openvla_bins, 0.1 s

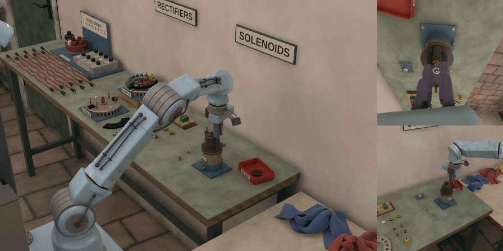R 101 28 1848, 1 88 48, -60 39 -70, 11. Camera 1080, -1 -88 -48

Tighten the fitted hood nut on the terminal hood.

127 127 129 128 165 148 24
